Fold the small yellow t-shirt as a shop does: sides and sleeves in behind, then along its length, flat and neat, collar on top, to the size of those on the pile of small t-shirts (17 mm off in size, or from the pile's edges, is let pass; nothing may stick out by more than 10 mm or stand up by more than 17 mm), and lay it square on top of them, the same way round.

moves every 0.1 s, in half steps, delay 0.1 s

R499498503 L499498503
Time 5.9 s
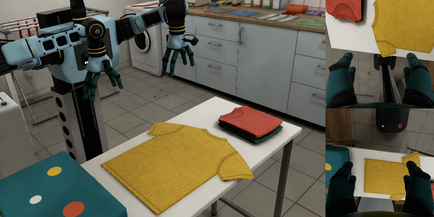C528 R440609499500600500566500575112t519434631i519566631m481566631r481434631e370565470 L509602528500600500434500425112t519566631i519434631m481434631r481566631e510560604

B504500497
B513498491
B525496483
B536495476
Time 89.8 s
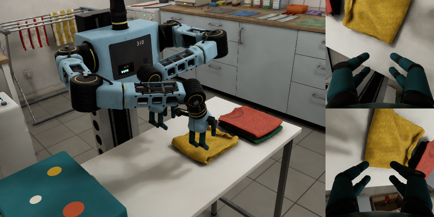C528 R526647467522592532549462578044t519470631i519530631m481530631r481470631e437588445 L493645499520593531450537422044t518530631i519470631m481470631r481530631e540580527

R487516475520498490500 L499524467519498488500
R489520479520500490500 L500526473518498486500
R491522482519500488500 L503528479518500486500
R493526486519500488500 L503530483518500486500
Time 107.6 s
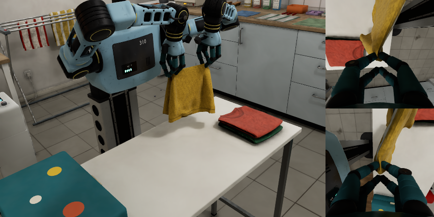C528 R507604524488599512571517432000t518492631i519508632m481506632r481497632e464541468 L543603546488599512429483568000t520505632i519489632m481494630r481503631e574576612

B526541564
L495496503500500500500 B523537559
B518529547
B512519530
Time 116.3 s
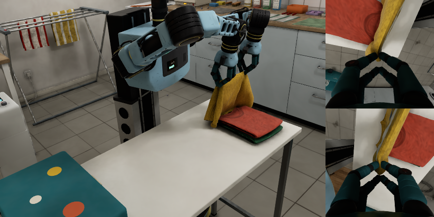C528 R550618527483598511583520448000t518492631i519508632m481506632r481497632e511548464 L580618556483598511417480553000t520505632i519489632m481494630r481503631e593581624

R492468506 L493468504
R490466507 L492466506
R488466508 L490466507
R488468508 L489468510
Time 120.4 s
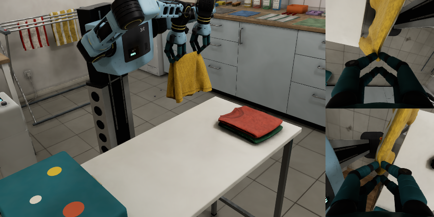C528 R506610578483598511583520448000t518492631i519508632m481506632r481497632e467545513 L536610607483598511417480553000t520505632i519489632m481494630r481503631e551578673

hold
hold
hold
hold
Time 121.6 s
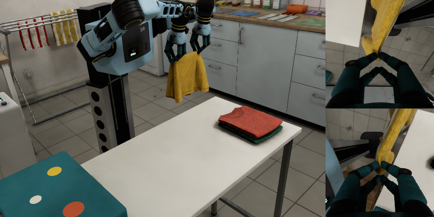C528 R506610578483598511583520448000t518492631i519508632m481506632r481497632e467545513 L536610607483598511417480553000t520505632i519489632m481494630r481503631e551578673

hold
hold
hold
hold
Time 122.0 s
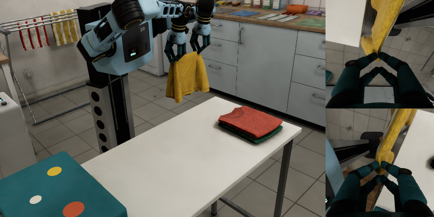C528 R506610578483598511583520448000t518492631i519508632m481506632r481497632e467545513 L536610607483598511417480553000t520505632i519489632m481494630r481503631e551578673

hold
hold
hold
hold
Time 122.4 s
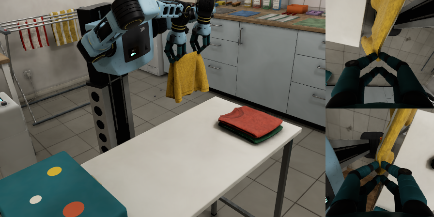C528 R506610578483598511583520448000t518492631i519508632m481506632r481497632e467545513 L536610607483598511417480553000t520505632i519489632m481494630r481503631e551578673

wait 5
R497500499 L497500499
R496506500 L496506502
R495512503 L495512503501500502500
R493518504501500502500 L494518505
R494522505 L492520506
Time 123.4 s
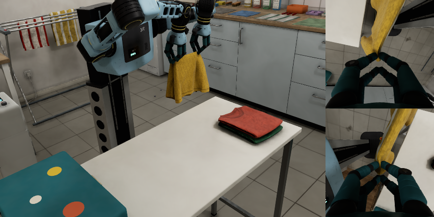C528 R506611578483598511583521448000t518492631i519508632m481506632r481497632e467546513 L536611607482598511418479553000t520505632i519489632m481494630r481503631e551579674

R493524504502500504500 L492522506501500502500
R493526504 L494524505501498502500
R493528504 L493528504502498504500
R495530503501498502500 L495530503
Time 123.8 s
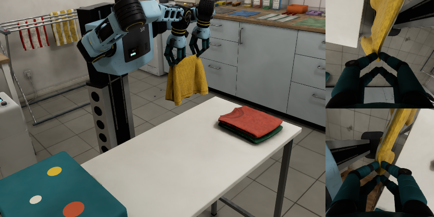C528 R505615579481597512582522448000t518492631i519508632m481506632r481497632e469548513 L535615608481598512418478552000t520505632i519489632m481494630r481503631e550581676

R495532503502498504500 L495530503504500503500
R496534502 L497532504
R498536501504500503500 L498534501501500502500
R497538499 L500536500501500502500
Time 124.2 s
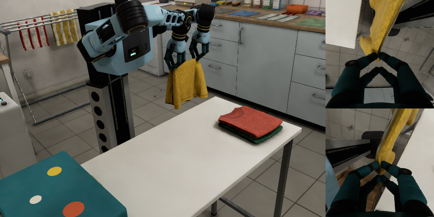C528 R505620580479597512582524449000t518492631i519508632m481506632r481497632e471550513 L535620609480597513418476552000t520505632i519489632m481494630r481503631e550583676

R497540499e512516501 L500540500502500504500
R497540499501500502500e511514503 L500540500
R498542501502500504500e513518503 L498542501502500504500
R498544501e514522502 L498542501
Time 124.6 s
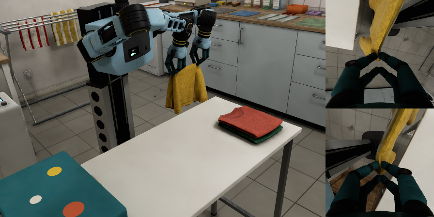C528 R505627580478597514582526449000t518492631i519508632m481506632r481497632e473553513 L535627609478596514418474551000t520505632i519489632m481494630r481503631e550585677

R498544501502500504500e514524502 L497544499502500504500
R497546499502500504500e513524500 L499546498
R499546498504500503500e513526500 L499546498502500504500
R498548496504500503500 L499546498502500504500
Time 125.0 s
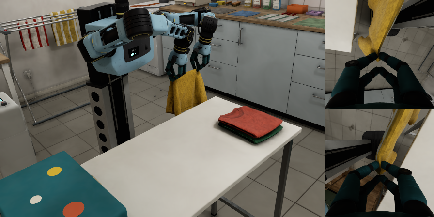C528 R505634580476596515581528449000t518492631i519508632m481506632r481497632e475557514 L535635609476596515419472551000t520505632i519489632m481494630r481503631e549588677

R498548496505500504500 L499548498503500505500
R500548496503502505500 L501548497503500505500
R502548495504502507500 L504548494505500504500
R503550492504500507500 L505548493505500504500
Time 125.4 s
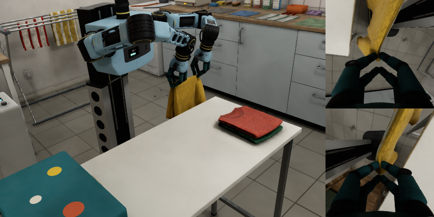C528 R505642579473595517580531449000t518492631i519508632m481506632r481497632e477562514 L536643609473595517420468551000t520505632i519489632m481494630r481503631e550591675

R504548491505500506500 L506548490505500504500
R505546488505500504500 L505546488503500505500
R507544487505500504500 L507544487503500505500
R509544487503500505500e511532503 L509542487503500505500
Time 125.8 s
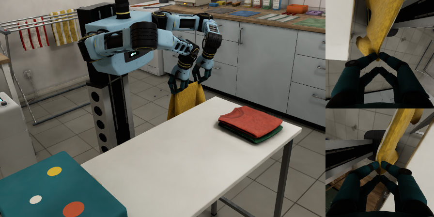C528 R506650578470593519579536450000t518492631i519508632m481506632r481497632e479569513 L537651607470593519421464550000t520505632i519489632m481494630r481503631e551594672

R512542483503500505500e507530501 L512540483503500505500
R514540479503500505500e507532501 L516538478503500505500
R519536475505500504500e504530498 L519534475503500505500
R521532471505500504500e504532498 L522530473503500505500e510512457
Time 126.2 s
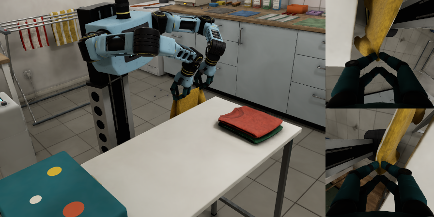C528 R509657575466592521578540451000t518492631i519508632m481506632r481497632e480574513 L539657604466592521422460549000t520505632i519489632m481494630r481503631e552597667

R522524469505500504500 L521524471503500505500e510508457
R522518469503500505500 L523516470503500505500
R522512469503500505500 L523512470505500504500
R524510468503500505500 L525508469505500504500
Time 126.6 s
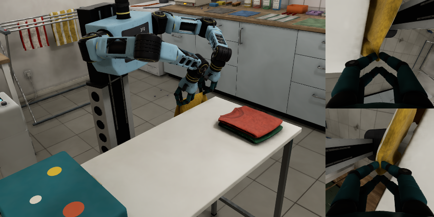C528 R513662570463590523576544452000t518492631i519508632m481506632r481497632e481578513 L544662599463590523424456548000t520505632i519489632m481494630r481503631e553598661

R524508468503500505500 L524506468
R524506468 L524504468502500504500
R523504470502500504500 L525502469
R521500471 L523502470
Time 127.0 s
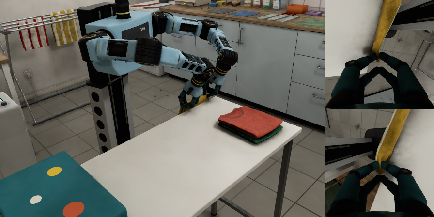C528 R518663565461589525575546452000t518492631i519508632m481506632r481497632e481581513 L548663594460588525425453547000t520505632i519489632m481494630r481503631e554599654

R519498472 L521500471500500500500
R519498472 L519498472
R518498473 L519496475
R519498475 L520496477
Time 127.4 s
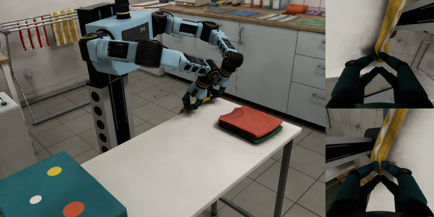C528 R521663561460588525574547453000t518492631i519508632m481506632r481497632e481583514 L552663590460588525426453547000t520505632i519489632m481494630r481503631e554600648

R518496478 L518496478
R516496478 L516496478499500498500
R514496479 L514494479
R512496483 L513494482
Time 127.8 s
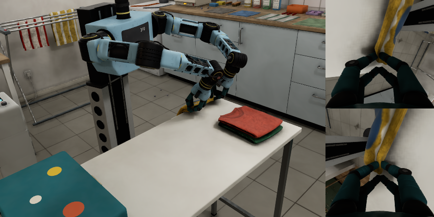C528 R524662557460588525574547453000t518492631i519508632m481506632r481497632e482584514 L555663586460588525426453547000t520505632i519489632m481494630r481503631e554599644

R507496487
L504498494
hold
hold
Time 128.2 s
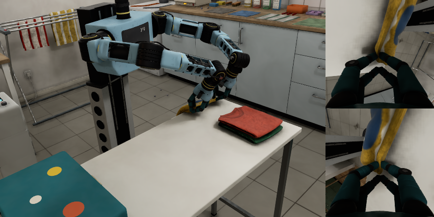C528 R526662555460588525574547453000t518492631i519508632m481506632r481497632e482584515 L556662584461588525425453547000t520505632i519489632m481494630r481503631e554599642

hold
hold
hold
hold
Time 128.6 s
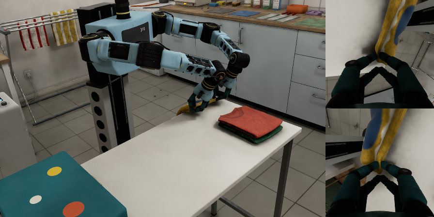C528 R526662555460588525574547453000t518492631i519508632m481506632r481497632e482584515 L556662584461588525425453548000t520505632i519489632m481494630r481503631e554599642

hold
hold
hold
hold
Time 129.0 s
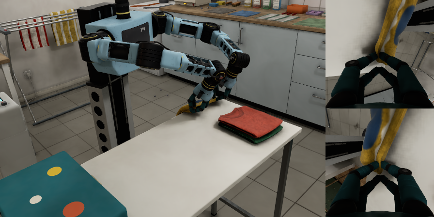C528 R526662555460588525574547453000t518492631i519508632m481506632r481497632e482584515 L556662584461588525425453548000t520505632i519489632m481494630r481503631e554599642

hold
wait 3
L499498498
R502498495e503496505 L502496495
R506496490 L506494490
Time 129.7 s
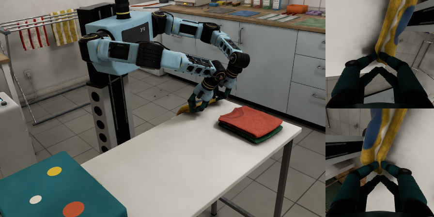C528 R526662555460588525574547453000t518492631i519508632m481506632r481497632e482584515 L557662584461588525425453548000t520505632i519489632m481494630r481503631e554599642

R510492484499500498500 L511490486
R514488479 L515488481499500498500
R515486477 L516486478
R517484476498500496500 L517484476498500496500
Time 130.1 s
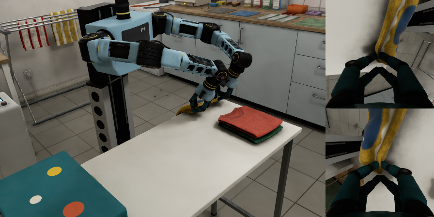C528 R529661552461589525575546452000t518492631i519508632m481506632r481497632e482584515 L559661581461589525425454548000t520505632i519489632m481494630r481503631e554599639

R515482477 L518482478
R516480478498500496500 L516480478497500495500
R514480479498500496500 L514478479
R513480482498500496500 L513478482497500495500
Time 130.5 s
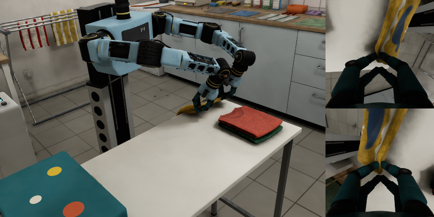C528 R532658549463590524576545452000t518492631i519508632m481506632r481497632e482583516 L562658578463590524424456548000t520505632i519489632m481494630r481503631e554597635

R510482484498500496500 L510480484
R507484487496500497500 L507484487498500496500
L504488491
R500494496
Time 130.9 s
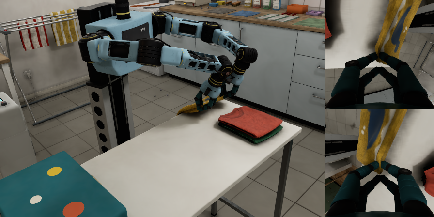C528 R534655546464590523576543451000t518492631i519508632m481506632r481497632e482582516 L564655575464590523424457549000t520505632i519489632m481494630r481503631e554596633

hold
R497498499 L498498501
hold
hold
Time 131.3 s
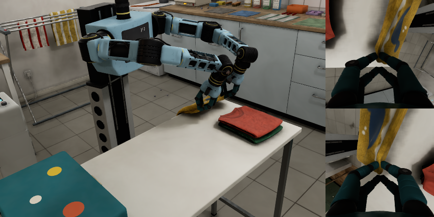C528 R534655546464591523576542451000t518492631i519508632m481506632r481497632e482581516 L564655575465591523424458549000t520505632i519489632m481494630r481503631e554596633

hold
B501500500
B508498500
B520494500
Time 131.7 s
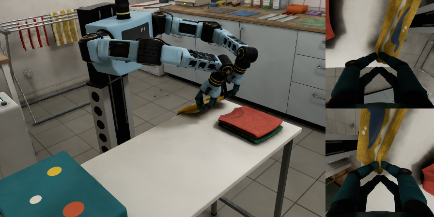C528 R534655546464591522576542451000t518492631i519508632m481506632r481497632e483581515 L565655575465591523424458549000t520505632i519489632m481494630r481503631e554596632

B532491500
B538489500
B538489500
B531491500
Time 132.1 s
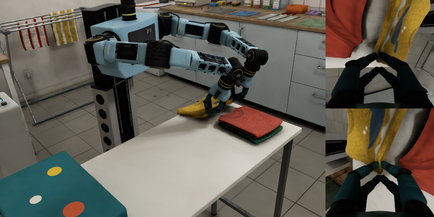C528 R545656533464590523576543451000t518492631i519508632m481506632r481497632e493582504 L575656562464590524424457549000t520505632i519489632m481494630r481503631e564596620

B519495500
hold
hold
hold
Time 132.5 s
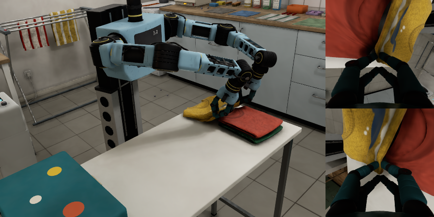C528 R547655530464591522576542451000t518492631i519508632m481506632r481497632e496581499 L578655559465591523423458549000t520505632i519489632m481494630r481503631e568596617

hold
hold
hold
hold
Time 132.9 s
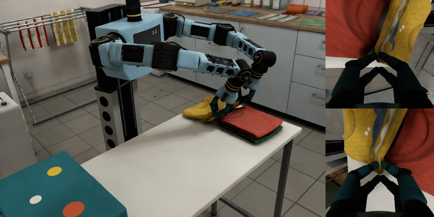C528 R548655530464590523576543451000t518492631i519508632m481506632r481497632e496582500 L578655559464591523424457549000t520505632i519489632m481494630r481503631e567596616

hold
R491498500 L491498500
R485500497 L486500498
R479500495 L480500497
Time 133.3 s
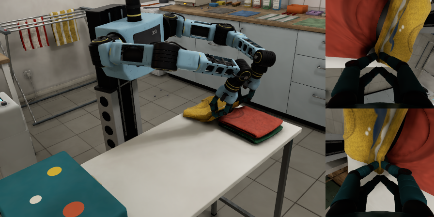C528 R547655530464591522576542451000t518492631i519508632m481506632r481497632e496581499 L577655559465591523424458549000t520505632i519489632m481494630r481503631e567596617

R475500495 L476500497
R472500494 L472498494
R471500492 L473500491
R472500489 L474500489
